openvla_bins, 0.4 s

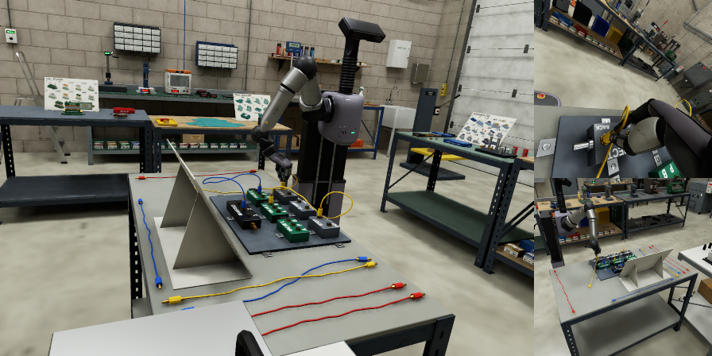R 66 6 1448, -1 91 42, 92 17 -35, 0, tips 13 31 104, 14 45 104, 5 38 53, -8 36 48. Base. Camera 503, 8 -95 -29

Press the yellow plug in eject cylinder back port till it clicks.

128 127 127 127 128 128 29 126 106 135 124 152 136 128 128 132 128 127 134 128 128 128
